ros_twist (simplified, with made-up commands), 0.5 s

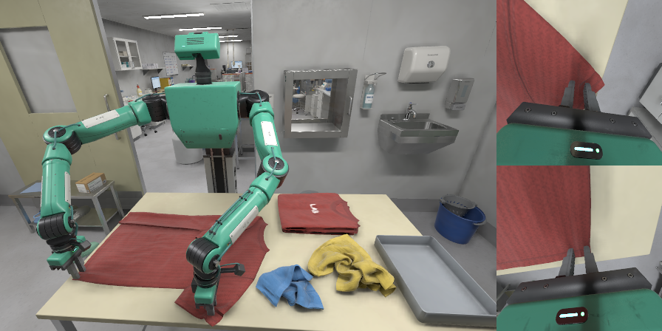R 638 -380 15, 0 0 -100, 100 1 0, 19. L 738 128 14, 0 0 -100, 100 -1 0, 18. Base. Camera 1165 294 679, -90 -8 -42, -8 100 -4

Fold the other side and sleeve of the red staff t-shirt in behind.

right_twist: {linear: {x: -0.015, y: 0.001, z: 0.000}, angular: {x: 0.00, y: -0.01, z: 0.00}}
right_gripper: {position: 0.007}
left_twist: {linear: {x: -0.015, y: 0.000, z: 0.000}, angular: {x: 0.00, y: 0.00, z: 0.00}}
left_gripper: {position: 0.008}
cmd_vel: {linear: {x: 0.000, y: 0.000}, angular: {z: 0.000}}
